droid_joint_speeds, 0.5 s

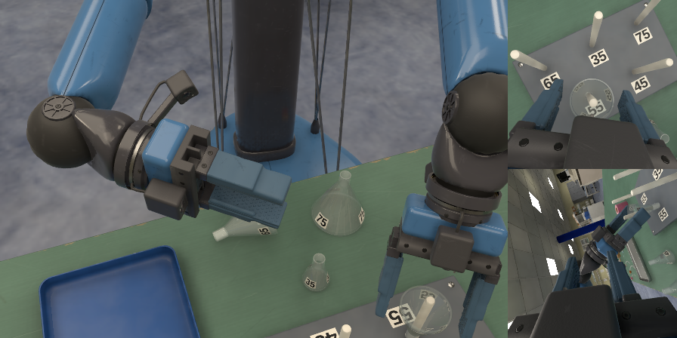R joints 16 20 65 86 -76 6, 646 -156 1023, 49 87 -9, -18 0 -98, 40. L joints -17 43 36 8 -49 -15, 729 -5 895, 44 -24 -87, -48 -88 0, 78. Torso joints 766. Camera 958 -234 1439, -64 12 -76, 18 98 0

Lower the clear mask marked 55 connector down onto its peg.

[0.00, 0.00, 0.00, 0.00, 0.00, 0.00, 0.58, 0.00, -0.05, 0.19, -0.01, -0.14, 0.02, 0.10, 0.000]
